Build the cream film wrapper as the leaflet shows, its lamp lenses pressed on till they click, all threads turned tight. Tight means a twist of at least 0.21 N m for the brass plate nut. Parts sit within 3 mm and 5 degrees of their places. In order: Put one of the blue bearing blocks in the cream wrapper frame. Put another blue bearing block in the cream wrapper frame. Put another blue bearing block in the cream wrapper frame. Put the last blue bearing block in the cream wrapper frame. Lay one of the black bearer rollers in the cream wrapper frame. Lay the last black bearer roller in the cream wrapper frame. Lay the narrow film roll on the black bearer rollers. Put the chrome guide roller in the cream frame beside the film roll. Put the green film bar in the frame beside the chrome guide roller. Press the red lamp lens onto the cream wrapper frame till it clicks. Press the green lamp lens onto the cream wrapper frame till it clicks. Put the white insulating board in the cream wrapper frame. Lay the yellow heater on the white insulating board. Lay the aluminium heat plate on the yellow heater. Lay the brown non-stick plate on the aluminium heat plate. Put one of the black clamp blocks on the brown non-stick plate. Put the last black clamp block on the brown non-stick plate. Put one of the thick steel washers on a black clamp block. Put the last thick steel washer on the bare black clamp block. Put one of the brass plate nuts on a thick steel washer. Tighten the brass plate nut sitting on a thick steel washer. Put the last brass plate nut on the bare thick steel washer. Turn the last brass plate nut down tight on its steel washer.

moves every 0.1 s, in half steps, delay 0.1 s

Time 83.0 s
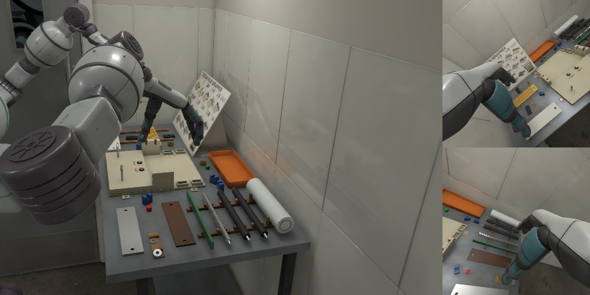C523 R471599498499600500599501510119t521486652i530630654m506630655e441569382 L394593644500600500401500489119t521514652i530370654m506370654e286615638

hold
R500498500 L500496500
R500490500e506514505 L500488500e509500502
R499478499e508518510 L499478499e514496502
R500468500e506508511 L499470499e514486502
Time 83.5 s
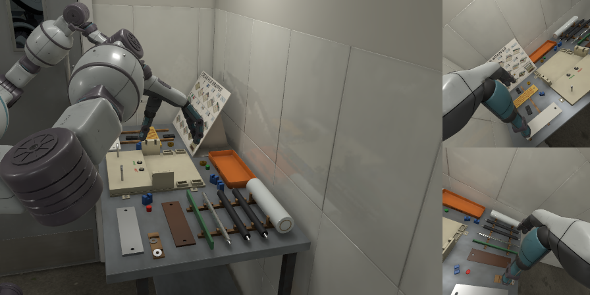C523 R471597498499600500599501510119t521486652i530630654m506630655e442570383 L394592644500600500401500489119t521514652i530370654m506370654e287615639

R500460500e503496511 L500462500e510474501
R497456500e502490513 L499456501500500500500e511468502
R497448500e501482514 L499446499e513462504
R500444500e501480514 L500444500e514460505
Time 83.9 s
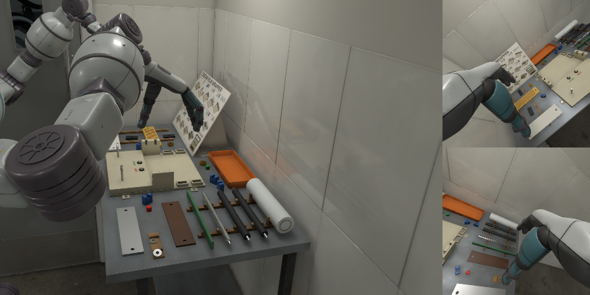C523 R470587498499600500599501511119t521486652i530630654m506630655e442570385 L393582644500600500401500489119t521514652i530370654m506370654e290609639

R503454500e499480510 L500454500e510464504
R500468500e497480506 L500468500e504472501
R499466501500500497500e497478506 L500466500e504472501
R499466501e497478506 L499466501501500499500e503472500
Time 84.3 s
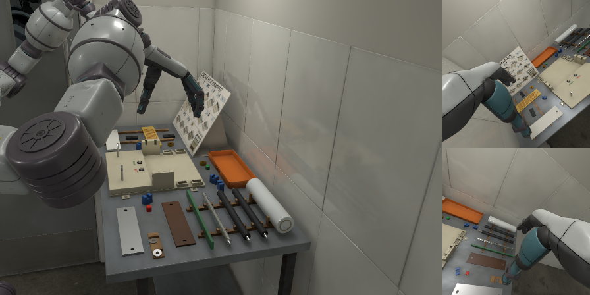C523 R471578498500600500599501510119t521486652i530630654m506630655e442565387 L393573644500600499401500489119t521514652i530370654m506370654e292602640

R500462500500500500500e497476506 L499462501e503470500
R500456500e498474509 L500458500e507464501
R501458499e497472506 L501456499e504460501
R501460499e496472504 L500458500e504462501
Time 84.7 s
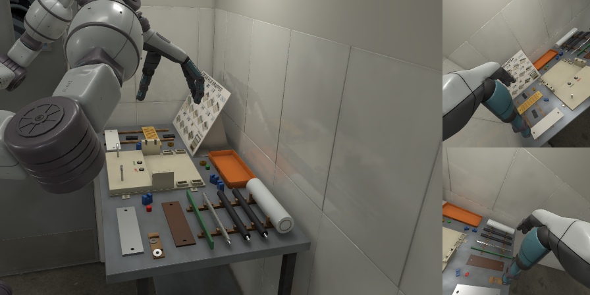C523 R470569498500600500599500510119t521486652i530630654m506630655e442560389 L393564644501600500401501489119t521514652i530370654m506370654e293595640

R500460500e496470504 L500460500e504464501
R499460501e496472507 L500460500e504466501
R500462500e495474506 L499462501e503466500
R500456500e495468506 L499456501e503462500
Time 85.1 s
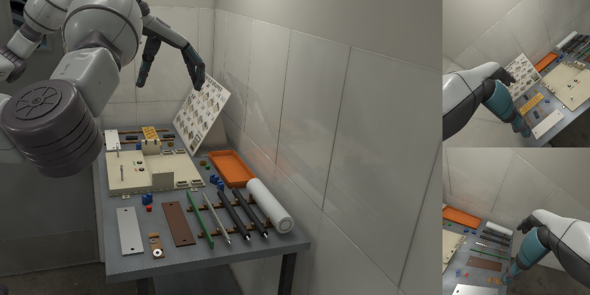C523 R471560498500600500599500510119t521486652i530630654m506630655e441554390 L393555644501600500401501489119t521514652i530370654m506370654e294586640

R499456499e495466506 L499456499e503460500
R499460499e493470505 L499460499e500462500
R500460500e492470506 L500460500e500462500
R500456500e492466506 L500458500e500460500
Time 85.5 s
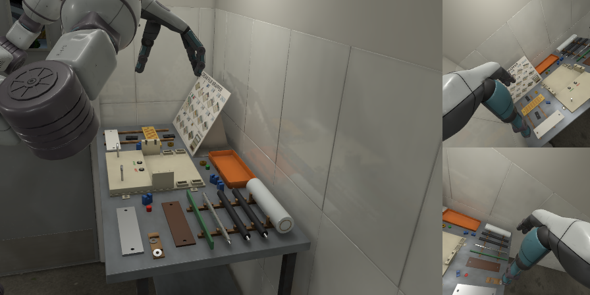C523 R470551498500600500599500510119t521486652i530630654m506630655e440547391 L393546644501600500401501489119t521514652i530370654m506370654e295578640

R500462500e490470505 L500462500e500464500
R500466500e489476506 L500464500e499466499
R500462500e486472506 L500460500e499462499
R500466500e485474505 L500464500e497462497
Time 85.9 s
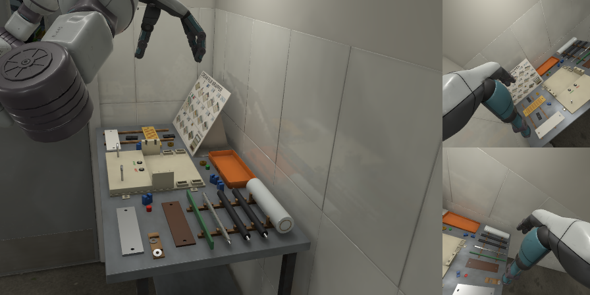C523 R470542498500600500599500510119t521486652i530630654m506630655e438540393 L393537644501600500401501489119t521514652i530370654m506370654e295569640

R501478501e483482504 L500476500e496470496
Re488496508 L503486500e498480496
R503502500e493514510 L504496501499500501500e504494498
R504508501499500501500e500520508 L504504501
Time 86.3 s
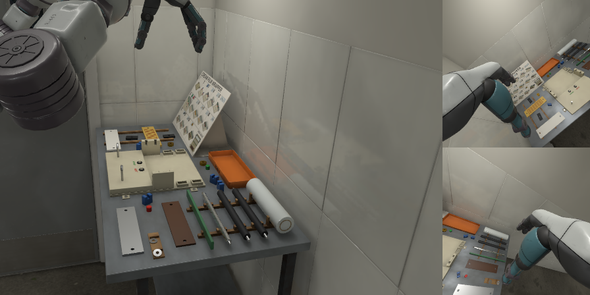C523 R470538498500600500599500510119t521486652i530630654m506630655e434536394 L393533644500600500401500489119t521514652i530370654m506370654e294562639

hold
R500496500
hold
hold
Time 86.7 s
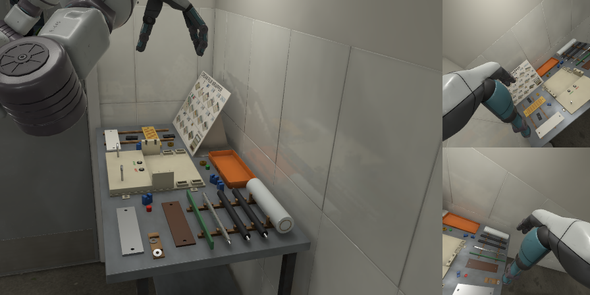C523 R471539498499600500599501511119t521486652i530630654m506630655e434539395 L394533644499600499401499489119t521514652i530370654m506370654e295563639

L500500500
L509514502500502500500
L520536502500506500500
L531560501499510499500e508538491
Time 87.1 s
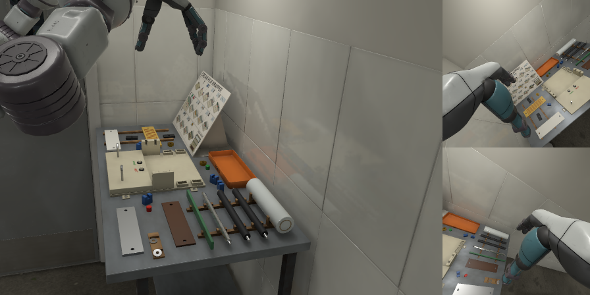C523 R471539498499600500599501511119t521486652i530630654m506630655e434539395 L395535644500600499400500491119t521514652i530370654m506370654e295563639

L544582499497516497500e512554487
L556604491497520497500e513564482
L566622481497522497500e516572477
L575638468497526494500e521580471
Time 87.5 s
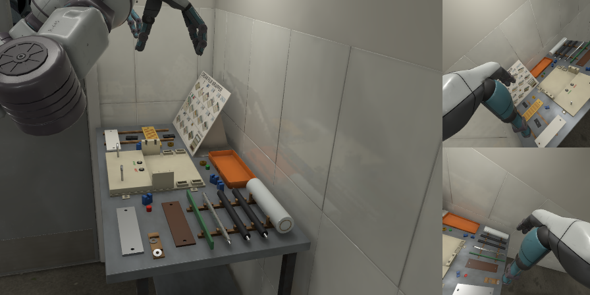C523 R471539498499600499599501511119t521486652i530630654m506630655e434539395 L406555643500600497400500503119t521514652i530370654m506370654e297573637

L583646453497528492500e524586465
L584652436495530490500e529590459
L586648419497530489500e533588454
L584642406498530487500e533584452
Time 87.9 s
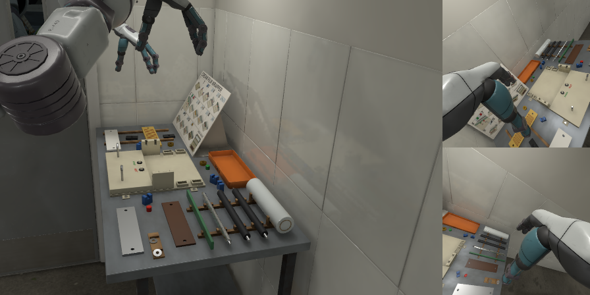C523 R471539498499600499599501511119t521486652i530630654m506630655e434539395 L423588631504600494403505525119t521514652i530370654m506370654e302591630

L580630400496530486500
L571614394496528486500
L561594399498524485500
L550576408499520486500
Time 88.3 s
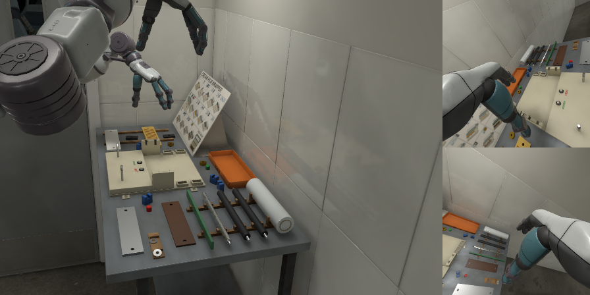C523 R471539498499600499599501511119t521486652i530630654m506630655e434539395 L440615609511599490412514545119t521514652i530370654m506370654e310607620

L537556426498516490500
L526536448498510493500
L513518471500506494500
L504506490
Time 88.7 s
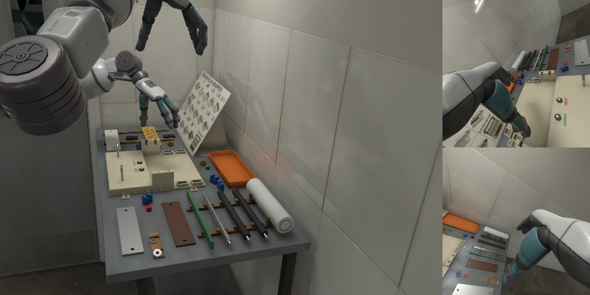C523 R471538498499600499599501511119t521486652i530630654m506630655e434539395 L448625594516598488418520553119t521514652i530370654m506370654e315615613

L499500499499500499500
hold
L500500500
B500501502
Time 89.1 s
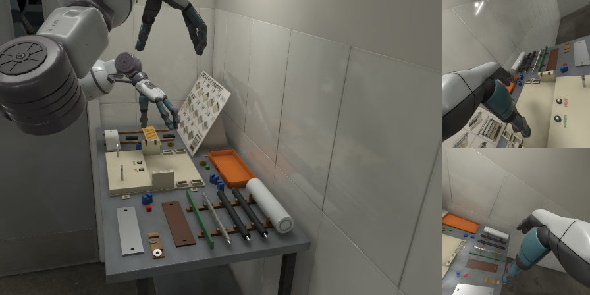C523 R471538498499600499599501511119t521486652i530630654m506630655e434539395 L448626594517598488418521554119t521514652i530370654m506370654e315616612

B499506510
B498514522
B496522534
B495527541
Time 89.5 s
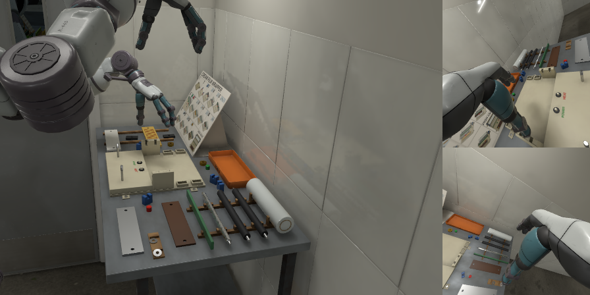C523 R469539508499600500599501515119t521486652i530630654m506630655e436539402 L442625603517598489416520550119t521514652i530370654m506370654e310616615

B495528543
B496525539
B497519529
B498510516
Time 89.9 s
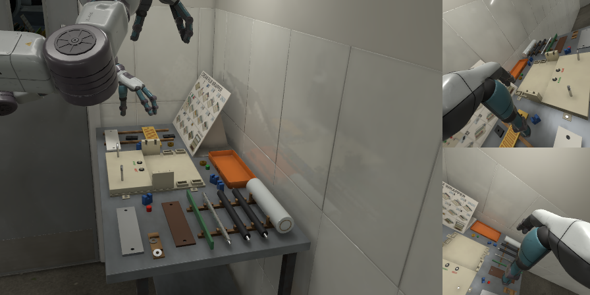C523 R458538542500600499596501527119t521486652i530630654m506630655e440539431 L420626633519598490411521539119t521514652i530370654m506370654e288616626

hold
hold
hold
hold
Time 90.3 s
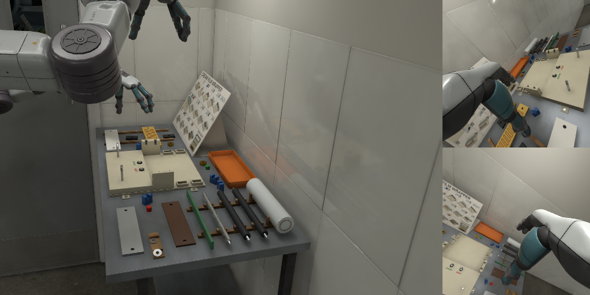C523 R457538544500600499596501528119t521486652i530630654m506630655e440539437 L417626634519598491410521538119t521514652i530370654m506370654e283616628

hold
hold
hold
hold
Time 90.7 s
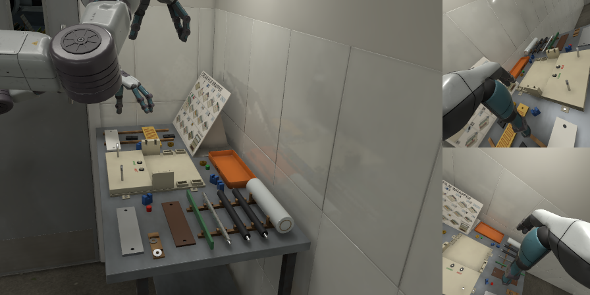C523 R457538545500600499596501529119t521486652i530630654m506630655e440539437 L417626635519598491410521538119t521514652i530370654m506370654e283616628

hold
hold
E491504
E469514
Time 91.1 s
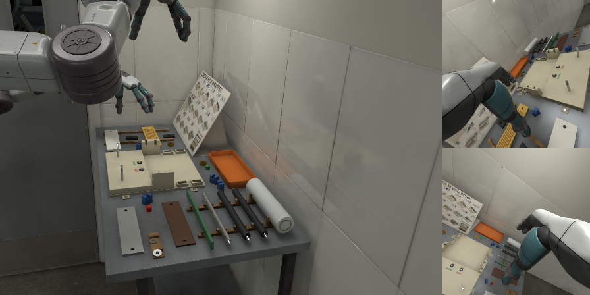C523 R457538545499600499596501529119t521486652i530630654m506630655e440539437 L417626635519598491410521538119t521514652i530370654m506370654e283616628

E440526
E421535
E423534
E446524
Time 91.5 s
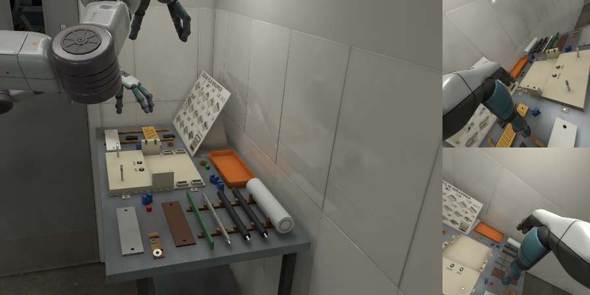C523 R457538545500600499596501529119t521486652i530630654m506630655e440539437 L417626635519598491410521538119t521514652i530370654m506370654e283616628

hold
hold
hold
hold
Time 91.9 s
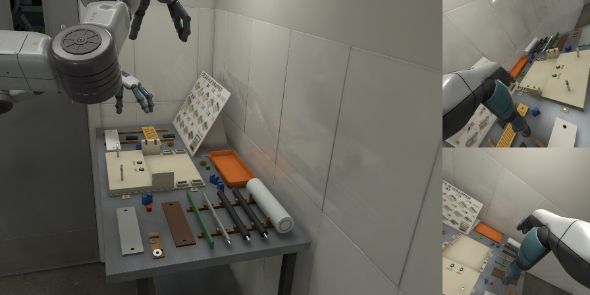C523 R457538545500600499596501529119t521486652i530630654m506630655e440539437 L417626635519598491410521538119t521514652i530370654m506370654e283616628

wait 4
Li502500500m501500500
Li503500500m502500500
Li503500500m503500500
hold
hold
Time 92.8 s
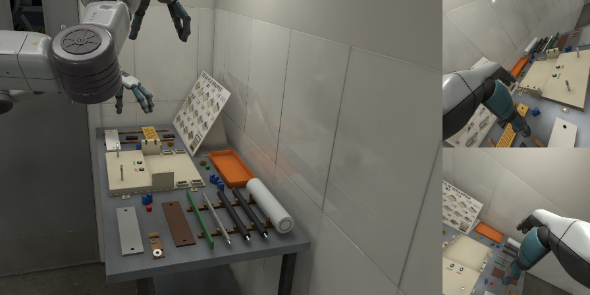C523 R457538545500600499596501529119t521486652i530630654m506630655e440539437 L417626635519598491410521538119t521514652i533371654m508370654e283616628

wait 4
Ri502500500m501500500
Ri503500500m502500500
Ri503500500m503500500
hold
hold
hold
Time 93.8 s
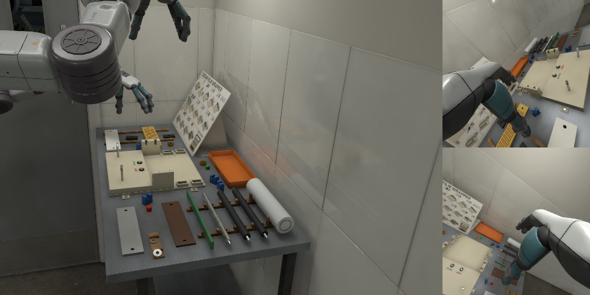C523 R457538545500600499596501529119t521486652i533629654m509630655e440539437 L417626635519598491410521538119t521514652i533371654m509370654e283616628

hold
R498524496500486500500t500501500i500496501m500499500e498502471 L502524501t500499500i500504501m500501500
R498548492500472500500t500504501i500493501m500495500e498508443 L503550499t500496501i500508501m500505500
R499560486500466500500t500507501i500490501m500492500e497526438 L504564498t500493501i500510501m500508500
R499562486502464501500t500510501i500490500m500490500e495542446 L505564499t500490501i501510500m500510500
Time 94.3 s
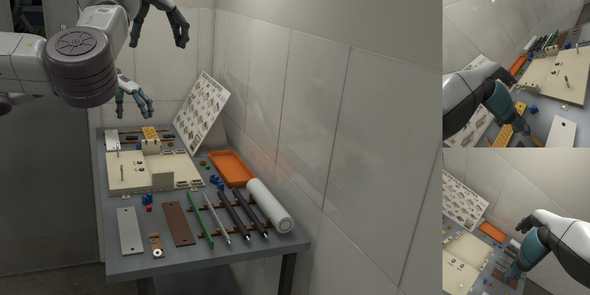C523 R457545544500600499591501541116t522489652i533623655m509627654e440539431 L417633635519598491410521538116t522511652i533377655m509373654e283618627

R497560489502462501500t500511501i500490500m500489500 L503552502t500489501i501510500m500511500
R497564489502462501500t500511500i500490500m500489500 L501540503t500489500i500510500m500511500
R497564489502462501500t500510500i501490500m500489500 L502518501t500490500i500510500m500511500
R496564486502462501500t500511500i501489500m500489500e484562463 L501506498t500489500i500510500m500511500
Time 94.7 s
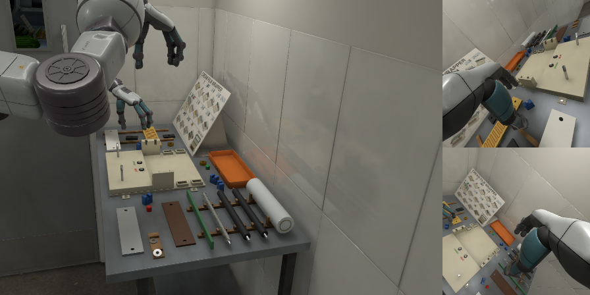C523 R456559541500600499576501565089t522503654i533610655m509613654e438549420 L418643635519598491410521538088t522497654i534390655m509387654e282622623

R496562486502462501500t500511500i500490500m500489500e482562467 Lt500489500i500511500m500511500
R497566489499464502500t500510500i500490500m500489500 Lt500490500i500511500m500511500
R499564490500464500500t500509500i500489500m500489500 Lt500491500i500511500m500511500
R497564489502464501500t500509500i500489500m500489500 Lt500491500i500511500m500511500
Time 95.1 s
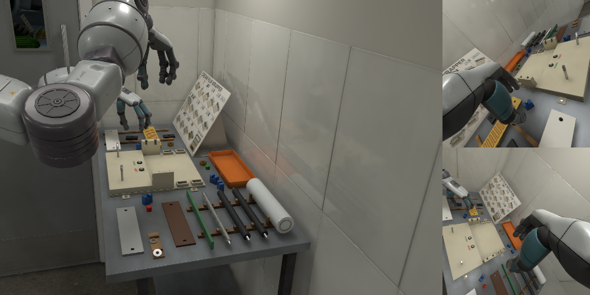C523 R455572539500600499555501584062t522515653i534597655m509599655e435561413 L418643635519598491410521538062t522484653i534404655m509401655e282622623

R497562489502464501500t500509500i500489500m500489500 Lt500491500i500507500m500511500
R498562487499464502500t500510500i500494500m500490500 Lt500490500i500506500m500510500
R498564487499462502500t500510500i500495500m500495500 Lt500490500i500505500m500505500
R497564489502462501500t500500499m500499500 Lt500499499i500503499
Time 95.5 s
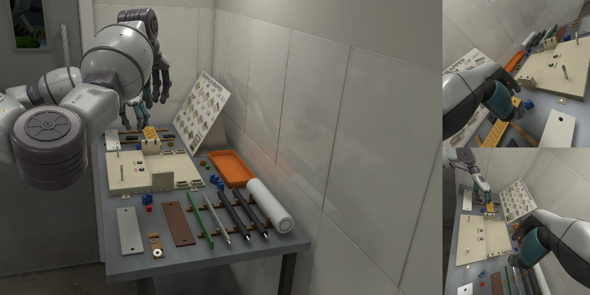C523 R454586536500600499529501596038t522527654i534585655m509586655e431569407 L418643635519598491410521538039t522473654i534414655m509414655e282622623

R497562489502464501500t500506499i499495499m500496499 Lt501490497i499508498m500506498
R498562487499464502500t500501500i500500499m500498500 Lt500498500i500501500m500502500
R497562489499464502500t500504500i500501500 Lt500497500i500501500m500501500
R497564489500464500500t500504499i500499499m500498499e490522497 Lt500490498i500504499m500504499
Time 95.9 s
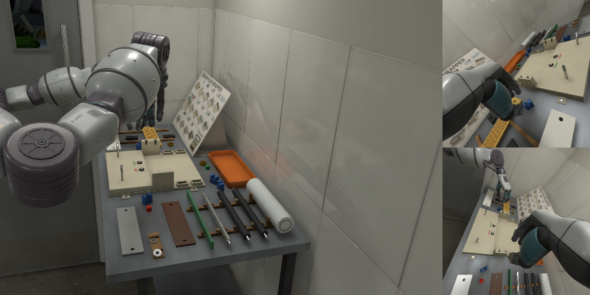C523 R454600534500600499501501600031t522531653i533582654m509583654e428576404 L418643635519598491410521538028t522467652i533419654m509418654e282622623

R497564489500464500500t500501500i500501500m501500500e491520499 Lt499500500i500498500m500499500
R498562487500464500500m500501500
R497562489499462502500m500501501
R497564489499462502500 Lt500503501
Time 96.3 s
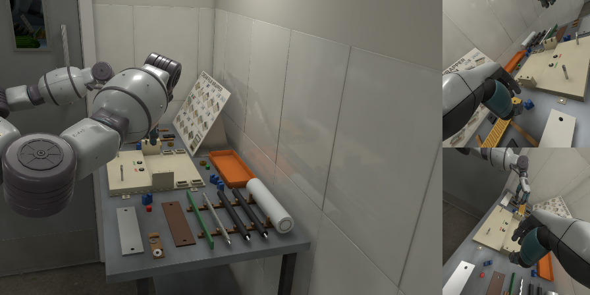C523 R453614531500600500474500596030t522533653i534583654m509583654e426581404 L418643635519598491410521538028t521466652i533418654m509417654e282622623

R497562489500464500500
R496562491500464500500
R497562489498464499500
R497562489497464501500
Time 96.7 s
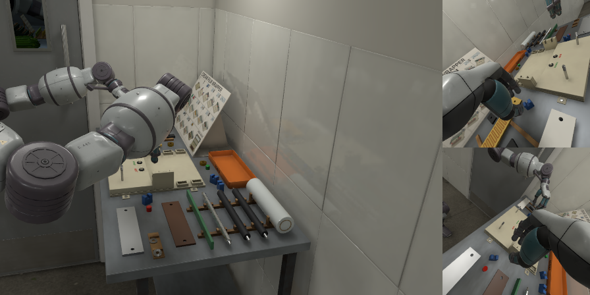C523 R452628529500600500448500585031t522532653i534583654m509583655e424587408 L418643635519598491410521538030t521468653i533417654m509417654e282622623

R496560491499464502500
R498556492500468500500e501510522
R498542492498476499500
R499526495498484499500
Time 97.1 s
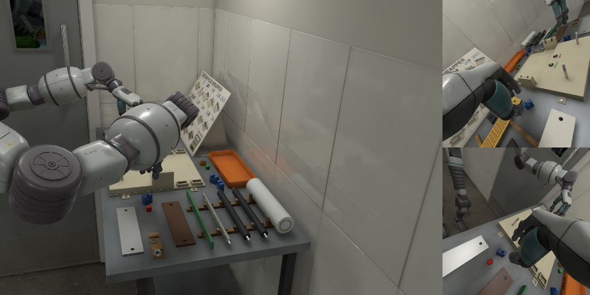C523 R452640526500600500428500569031t522532653i534583654m509583655e424591413 L418643635519598491410521538030t521468653i533417654m509417654e282622623

hold
hold
R501500498
hold
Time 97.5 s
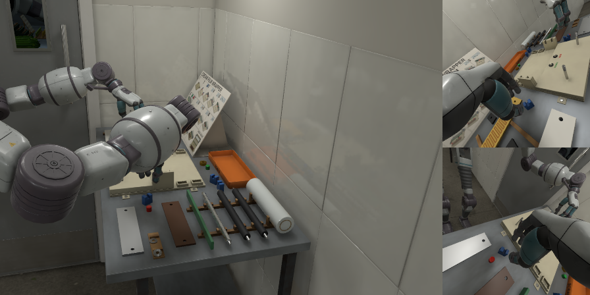C523 R452642526500600500425500566031t522532653i534583654m509583655e424591414 L418643635519598491410521538030t521468653i533417654m509417654e282622623

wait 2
R494524499
R488546497500502500500
R488554497
R491546499500502500500
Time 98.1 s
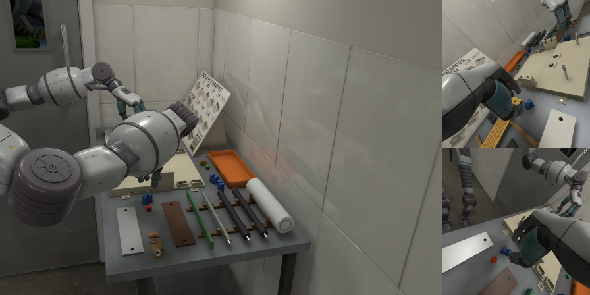C523 R450648526500600499425500566031t522532653i534583654m509583655e423593414 L418643635519598491410521538030t521468653i533417654m509417654e282622623

R494542499
R496536500
R498530499
R500524500
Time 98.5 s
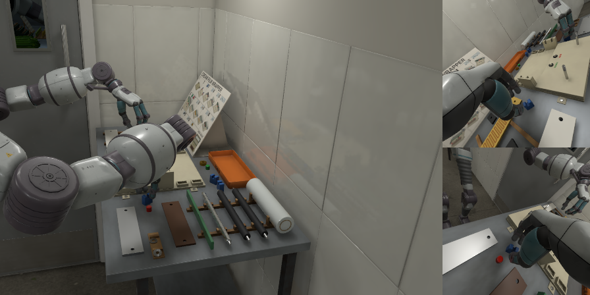C523 R449657525499600499426500567031t522532653i534583654m509583655e420598414 L418643635519598491410521538030t521468653i533417654m509417654e282622623

R500514500
hold
hold
Rt500502500m500498500
Rt500505500i500496500m500495500
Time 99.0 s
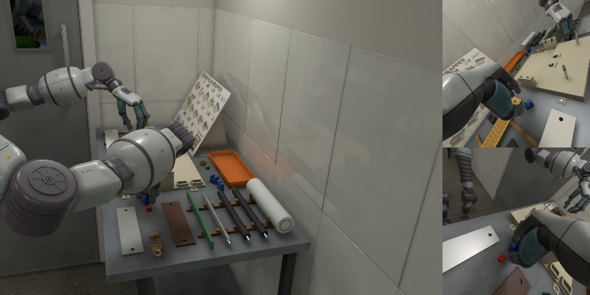C523 R449660525500600499426500567031t522532653i534583654m509583655e420599414 L418643635519598491410521538030t521468653i533417654m509417654e282622623

Rm500494499
Rt500504500m500494499
Rt500504500i500496500m500495500
Rm500496500
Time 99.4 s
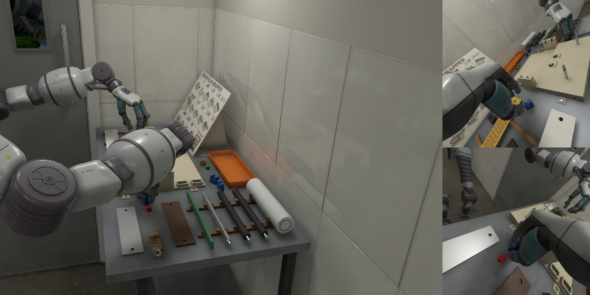C523 R449660525500600499426500567021t522537653i534580654m509577654e420599414 L418643635519598491410521538030t521468653i533417654m509417654e282622623

Rt499504500i500496500m500496500
Rt499504500i500496500m500495500
Rt500499500i500496500m500499500
Rt500503499i500499500m500499499
